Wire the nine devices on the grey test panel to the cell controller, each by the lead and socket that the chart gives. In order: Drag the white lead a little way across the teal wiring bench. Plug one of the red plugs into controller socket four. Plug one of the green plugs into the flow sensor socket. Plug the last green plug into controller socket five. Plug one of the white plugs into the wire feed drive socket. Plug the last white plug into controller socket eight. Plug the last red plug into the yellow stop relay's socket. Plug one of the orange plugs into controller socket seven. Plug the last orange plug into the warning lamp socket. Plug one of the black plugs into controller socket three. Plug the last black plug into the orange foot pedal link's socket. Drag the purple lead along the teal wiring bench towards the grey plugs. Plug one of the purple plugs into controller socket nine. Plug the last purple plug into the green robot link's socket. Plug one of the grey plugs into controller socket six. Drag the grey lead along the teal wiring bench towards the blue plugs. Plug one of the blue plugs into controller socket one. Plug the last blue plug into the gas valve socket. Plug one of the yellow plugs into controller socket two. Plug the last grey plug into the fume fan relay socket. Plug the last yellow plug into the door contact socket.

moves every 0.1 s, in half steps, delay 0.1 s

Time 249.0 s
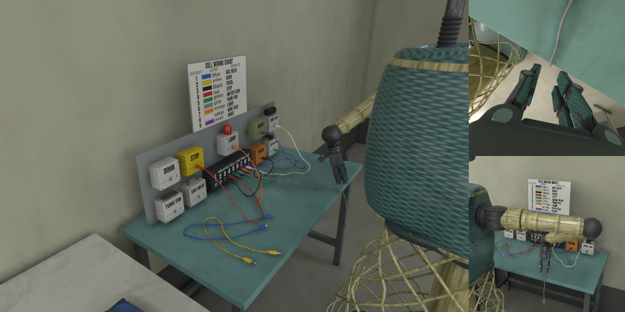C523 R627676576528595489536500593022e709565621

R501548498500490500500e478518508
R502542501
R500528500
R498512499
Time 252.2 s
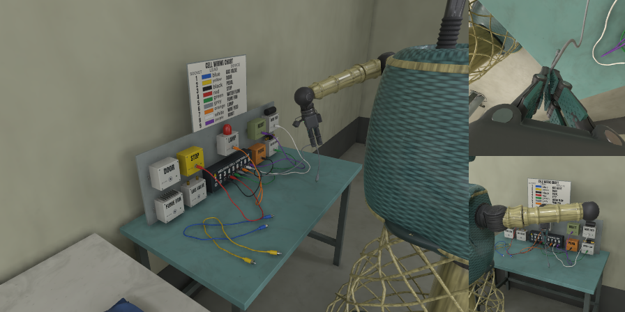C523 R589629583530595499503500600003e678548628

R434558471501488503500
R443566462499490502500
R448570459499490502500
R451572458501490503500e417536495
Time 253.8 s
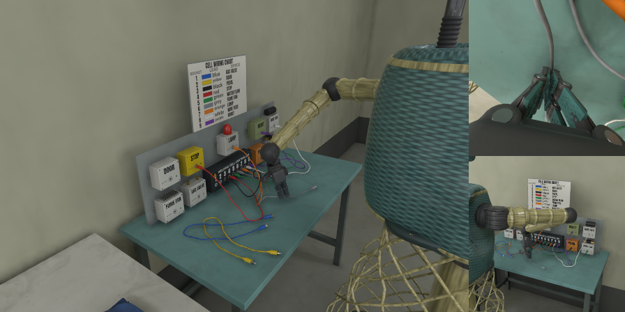C523 R553683557529595507477500597003e621575619

hold
hold
hold
R501500498500500500524
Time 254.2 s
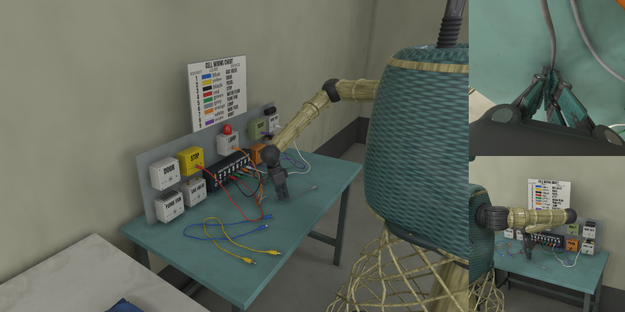C523 R553685557528596507477500597003e621575619

hold
hold
R500498500
hold
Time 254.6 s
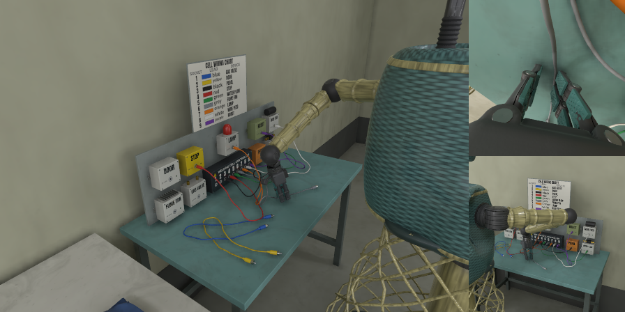C523 R553685557528596507477500597028e621576619

hold
hold
hold
R500498500
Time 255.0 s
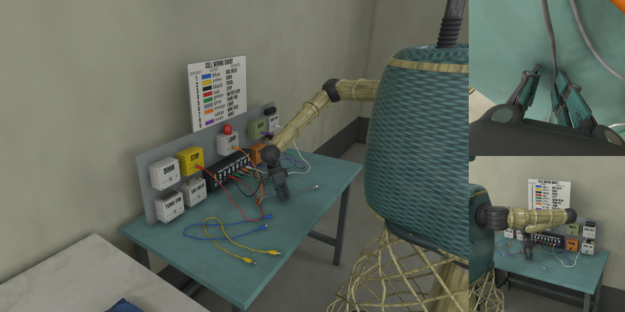C523 R553685557528596507477500597028e621575619

R500490500
R500478500
R499460497500494500500e505482504
R496446492499482502500e499472502
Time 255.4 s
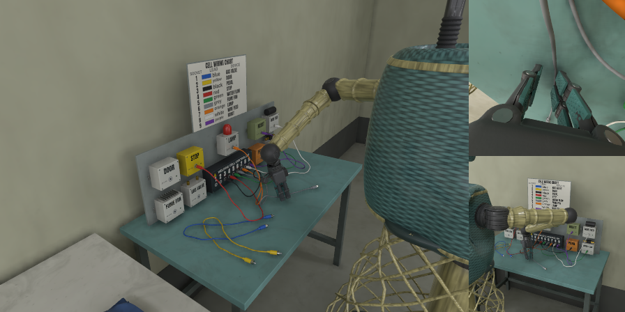C523 R553683558528596507477500597028e622574619

R490450486499464504500e491464501
R486460478499448504503e479472495
R485466476497438503500e480474496
R483466475496436505500e482468496
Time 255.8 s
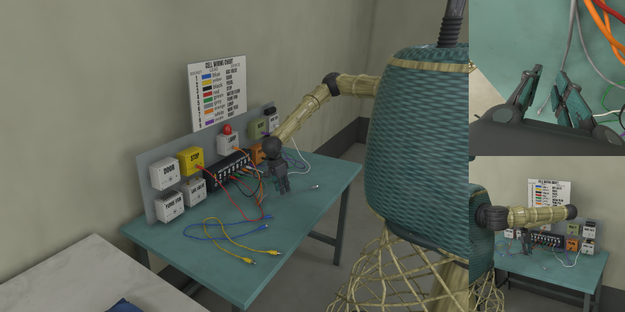C523 R551673555524596513453500588030e620568620

R484466473494434504500e481468494
R484466472494434504500e485468495
R482470471494434504500e489474496
R481478468492434504500e486476497
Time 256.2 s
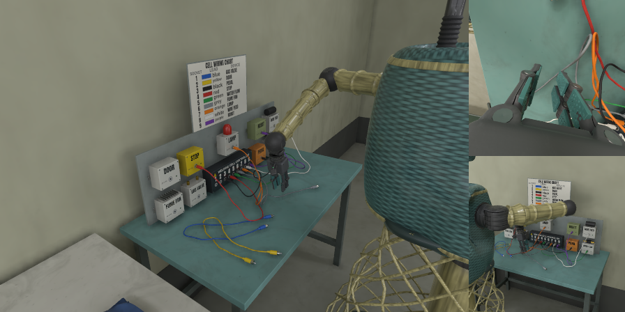C523 R547665549513597519417500556031e616561618

R478486465493434502500e481478494
R477490461493434502500e478484490
R476496458493436502500e478488490
R475500460492436499500e475492487
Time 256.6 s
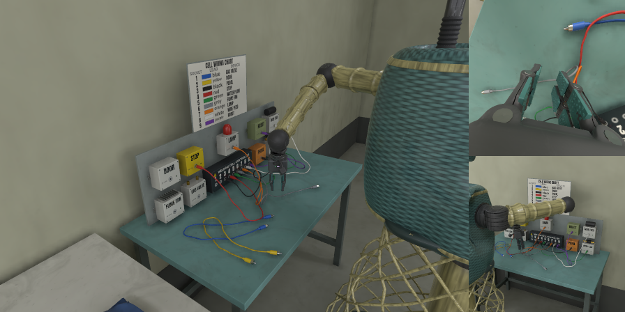C523 R542662541500599517400500503031e611556616

R478500459492434499500e477494488
R476498458492434499500e477492488
R476500458492434497500e470488483
R476500458492434497500e468492481
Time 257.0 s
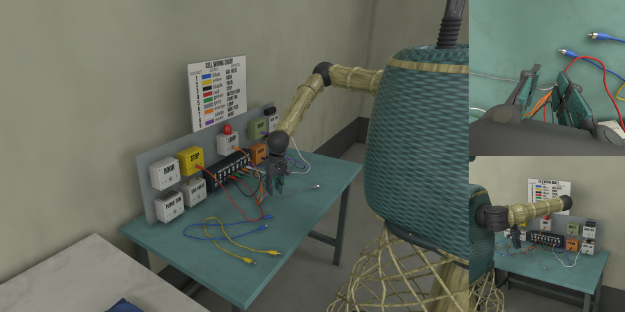C523 R538662533495599511408500461031e606555614

R476500458495434496500e468490483
R478500459495434496500e463492477
R478500459495434496500e465490478
R478500459496434494500e462494475
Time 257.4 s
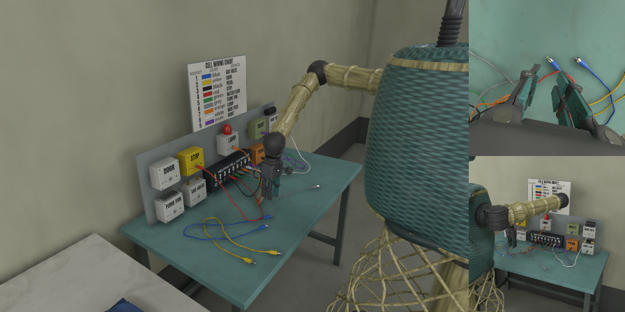C523 R533662524495600505438500421031e599552609

R474502458496434494500e457494471
R474508458497434495500e454498468
R475520456498434493500e451510464
R475528454498434493500e445516456
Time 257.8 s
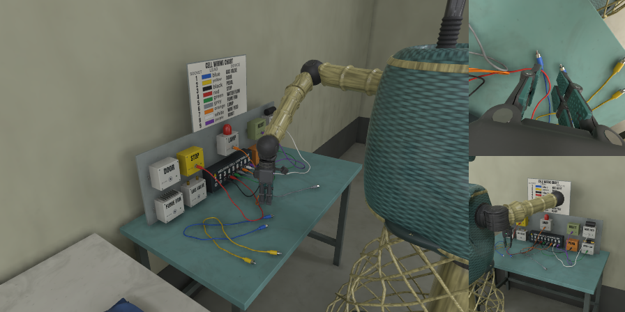C523 R528663515498600501483500401031e590551603

R475538454500436494500e444522454
R477540456501440496500e448522455
R479536461501450496500e454518461
R482530471501460496500e462516464
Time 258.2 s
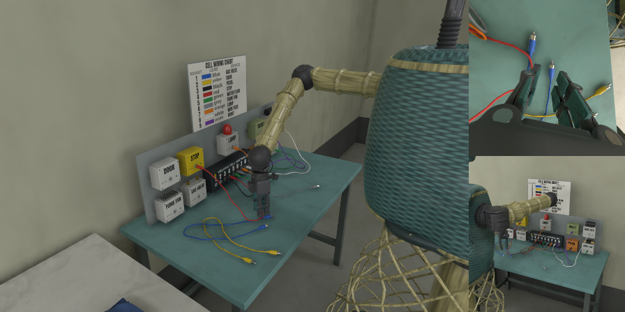C523 R522670505503600501531500405031e578555593

R490522480501474498500e476512477
R493512489500484500500e485506487
R497506495
hold
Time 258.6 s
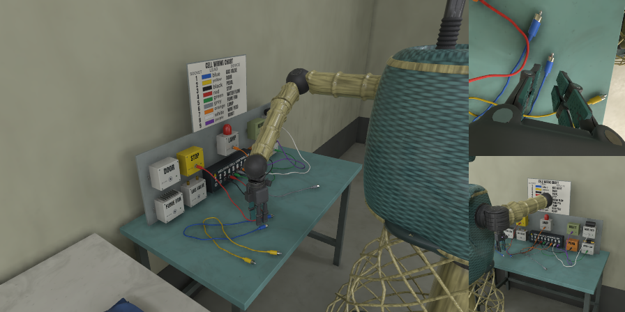C523 R520675500505600503551500414031e572558587

hold
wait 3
R502500501
hold
hold
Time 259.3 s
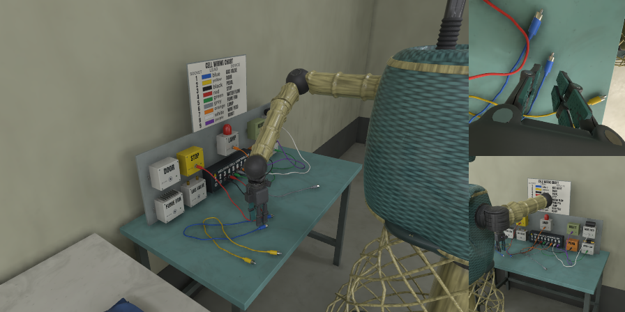C523 R520676500504600503551500414031e572558587

hold
R498510499500502500500
R497524501500504500500
R497540501500504500500e499532497
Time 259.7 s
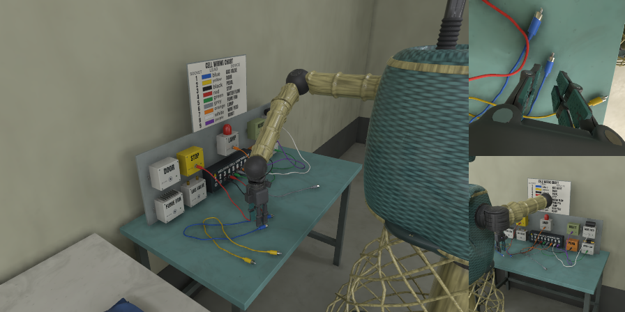C523 R520677500504600503550500414031e572558587

R497548501500504500500e497540495
R500544500500504500500e497532495
R500530500
R500514500
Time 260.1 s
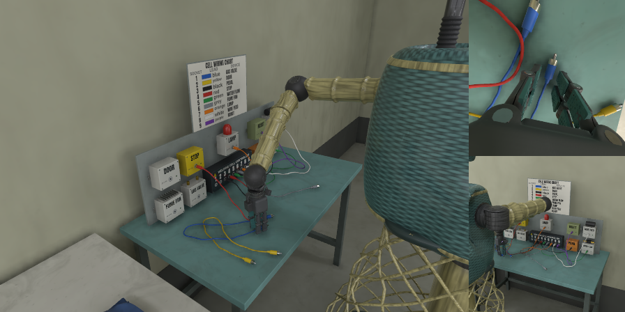C523 R519686500505600502548500412031e571565586

hold
hold
R500506500501500498469
hold
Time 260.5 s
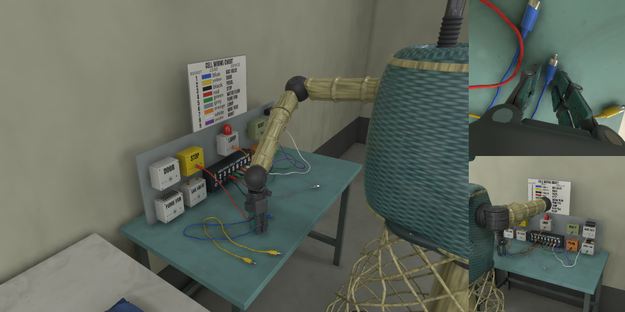C523 R519687500504600503548501412031e571566586

hold
hold
hold
hold
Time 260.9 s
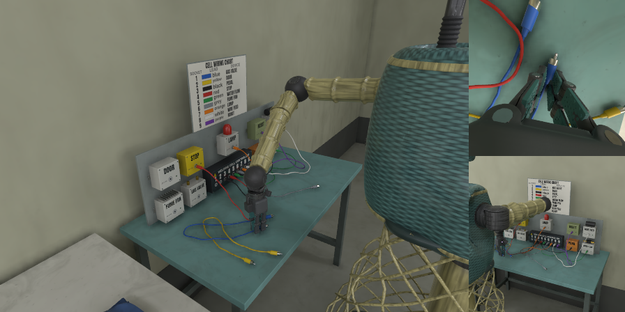C523 R519687500504600503548501412013e570566586

hold
hold
R500502500
R500494500
R500482500
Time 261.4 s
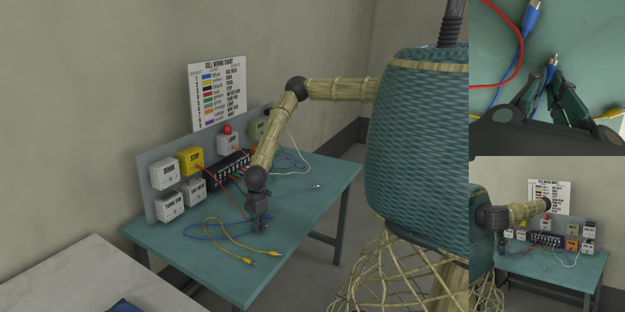C523 R519687500504600503548500412013e570566586

R500458500500504500500e509478511
R499438504500514500500e512466515
R496438511500532500500
R493448515500550500500e518474521
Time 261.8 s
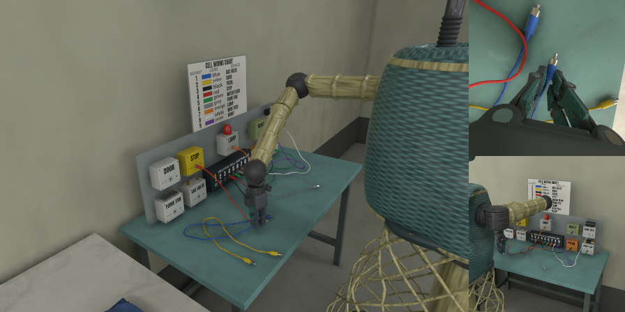C523 R519679501504600503544500410013e572561587

R492458518501562498500e520488522
R491462520501566498500e522488522
R493464521500566500500
R494466519500566500500
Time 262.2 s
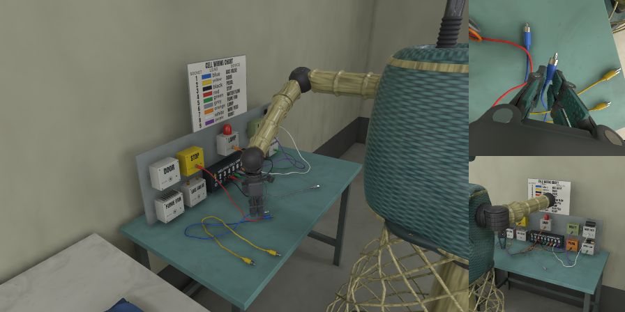C523 R517669505505600500502500400013e576556592

R492464518500564500500e523490520
R491464520500564500500e521492518
R493466521501566498500e521488518
R491462520501566498500e518480515
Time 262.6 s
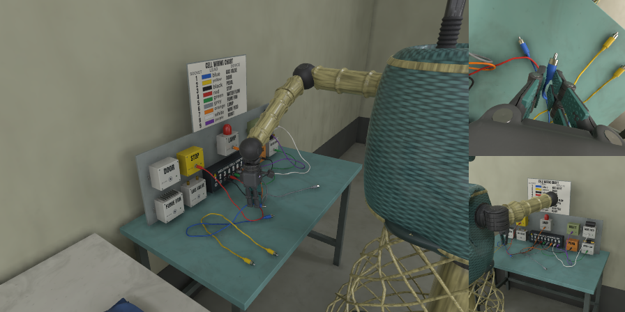C523 R516660510504600497449500414013e582552597

R491466520500566500500e521482518
R490466522500566500500e520480515
R491470520500566500500e520482515
R490472522500566500500e519484513
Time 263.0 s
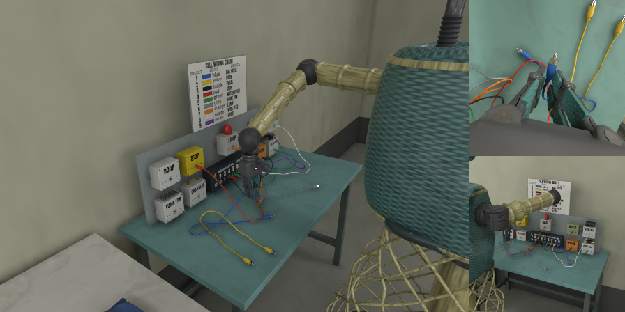C523 R514654513503600495418500443013e585549600

R490476524501566498500e517488512
R490484524501566498500e517488512
R489488528500566500500e514490509
R489494528500564500500e517494512
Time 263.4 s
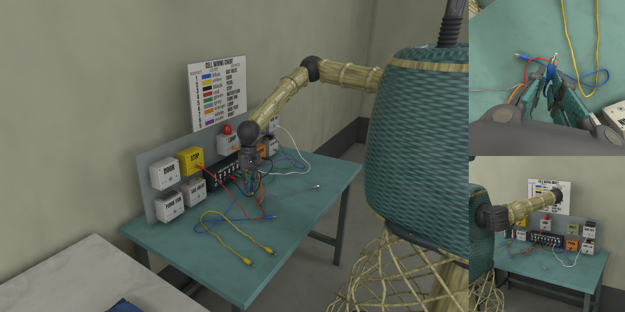C523 R512649519501600494401500490013e589546602

R488498530502564501500e512500508
R490506530503566499500e510502508
R489510532500566500500e512500508
R487514533500566500500e510506508
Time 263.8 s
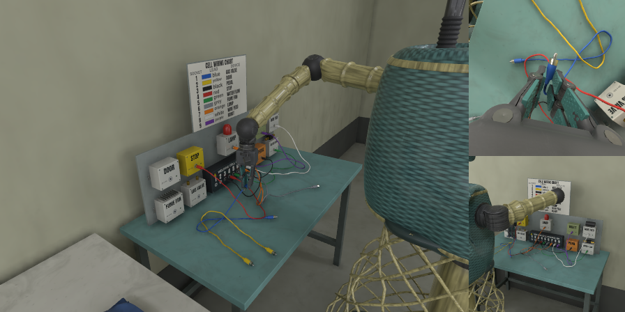C523 R509648525498600495407500538013e592546605

R486516535500566500500e510508508
R486516535500566500500e505508504
R487518533502566501500e505506504
R486518535502566501500e505504504
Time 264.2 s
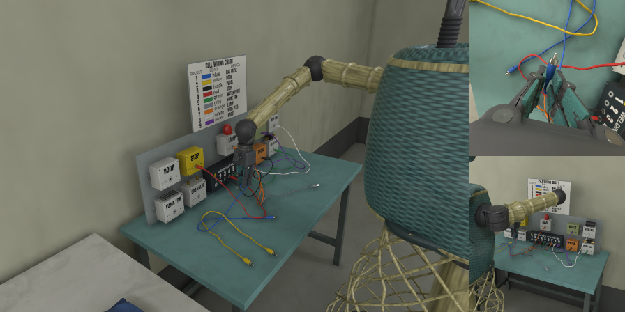C523 R506652533496600496437500578013e594547606

R486518535500566500500e505506504
R486516535500566500500e503512503
R486516535502566501500e503512503
R487518533502566501500e498510499
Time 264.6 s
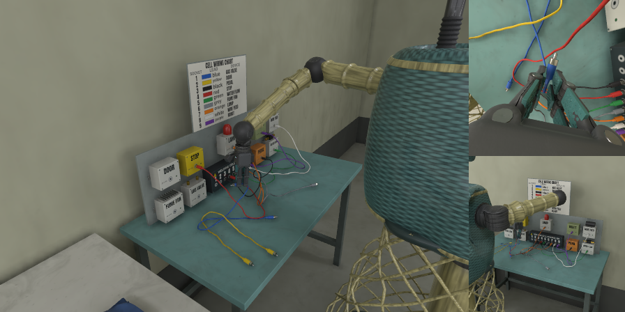C523 R503656540494600498482500598013e595549607

R487518533500566500500e498512499
R486518535500564500500e498512499
R481524544502562501500e498514499
R472534552502558501500e491522495
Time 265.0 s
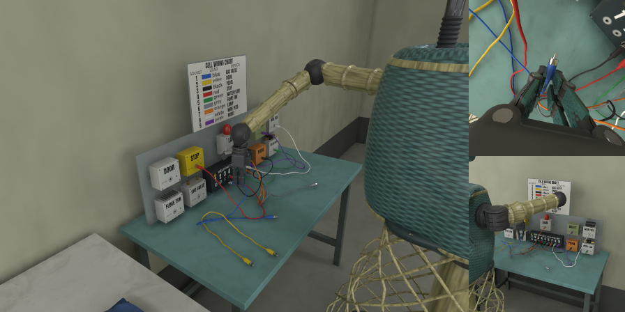C523 R500660548494600502530500595013e595551607

R462544557500542500500e487534494
R455552559500526500500
R454550554
R462544544e485536489
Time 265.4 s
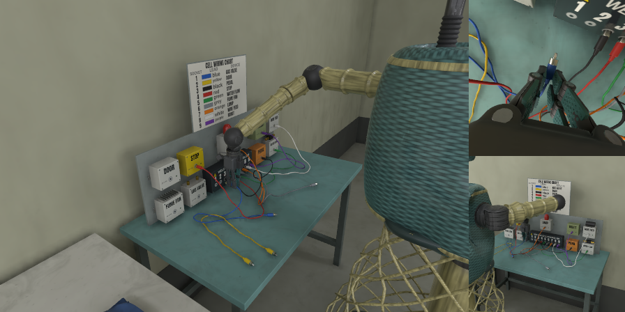C523 R491670562496600503561500580013e591560604

R473528531501500503500e492528493
R484518518
R491504508
hold
